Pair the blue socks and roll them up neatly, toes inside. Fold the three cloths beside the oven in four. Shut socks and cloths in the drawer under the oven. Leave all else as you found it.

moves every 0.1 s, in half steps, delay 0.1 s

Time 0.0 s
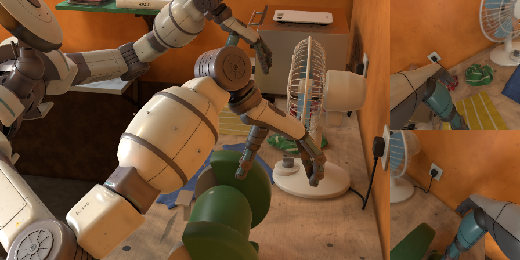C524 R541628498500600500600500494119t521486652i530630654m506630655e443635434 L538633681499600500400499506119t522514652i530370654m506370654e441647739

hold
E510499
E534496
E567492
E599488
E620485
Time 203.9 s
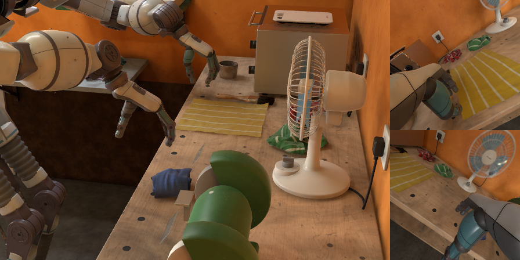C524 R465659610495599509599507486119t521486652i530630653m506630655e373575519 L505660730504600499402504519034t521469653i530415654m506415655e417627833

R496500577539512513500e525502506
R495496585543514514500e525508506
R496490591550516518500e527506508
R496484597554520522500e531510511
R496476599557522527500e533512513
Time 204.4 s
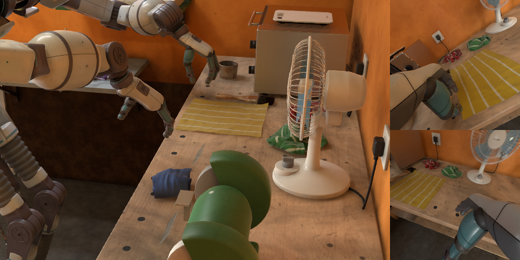C524 R463657634485586548594527481119t521486652i530630653m506630655e381577522 L505660731503600499402504519034t521469653i530415654m506415655e417627833

R501466602559526531500e535514513
R505456604563530533500e537512515
R509450602566532539500e540514517
R516440597568534544500e542516521
R526432590568536548500e542518521
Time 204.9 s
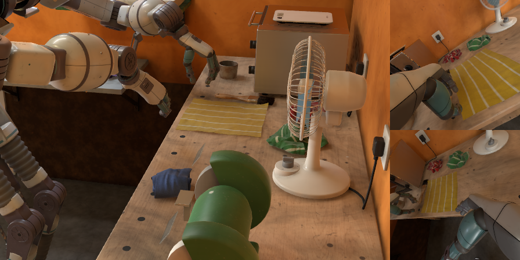C524 R464644664483539590574566485119t521486652i530630653m506630655e393580526 L505660731503600499402504519034t521469653i530415654m506415655e417627833

R535428583569538552500e542522521
R544428573569540558500e544524524
R555428562572540564500e544524526
R564436549572542566500e545526528
R573444538570544570500
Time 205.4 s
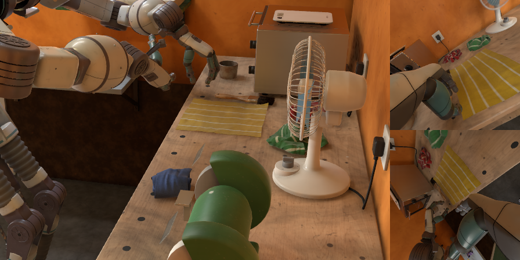C524 R477622685516475595528594520119t521486652i530630653m506630655e405586534 L505660731504600499402504519034t521469653i530415654m506415655e417627833

R579456527571542574500
R584468517573542574500
R583486505573544576500
R578496495571544578500e537528535
R565502488571540578500e531520530
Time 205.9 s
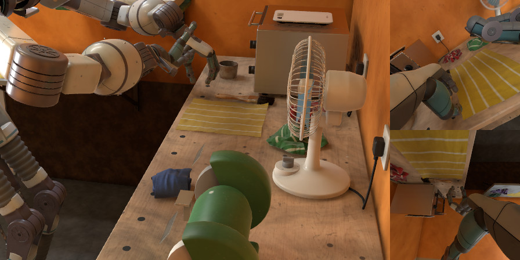C524 R502612688574456550488565575119t521486652i530630653m506630655e417594543 L506660731503600499402504519034t521469653i530415654m506415655e417627833

R553504481573540574500e526516524
R546512476570540572500e522516522
R542524474570540570500e522514522
R534534475568542568500e522514524
R524544478566542565500e520518524
